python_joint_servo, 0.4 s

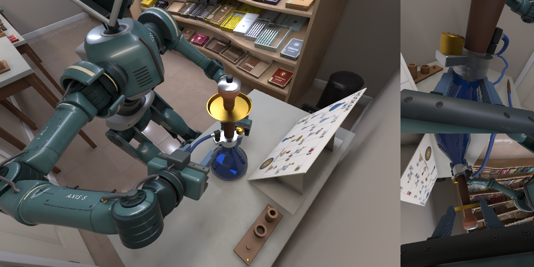R joints 105 76 -97 87 -27 83 103, 442 -307 350, 3 88 -47, -100 3 0, 50. L joints 43 15 -60 78 -49 43 -87, 466 -134 160, -3 -100 -1, -100 3 0, 48. Torso joints 326. Base. Camera 575 -519 722, -31 55 -77, 93 36 -11
right.servo_j([1.839, 1.330, -1.690, 1.515, -0.469, 1.449, 1.803])
right.gripper.move(0.050)
left.servo_j([0.758, 0.263, -1.041, 1.354, -0.859, 0.742, -1.513])
left.gripper.move(0.048)
torso.move(0.326)
base.move(0.000, 0.000, 0.000)

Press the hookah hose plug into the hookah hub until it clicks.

right.servo_j([1.930, 1.353, -1.646, 1.486, -0.562, 1.517, 1.940])
left.servo_j([0.726, 0.374, -1.194, 1.639, -1.041, 0.155, -1.305])
left.gripper.move(0.038)
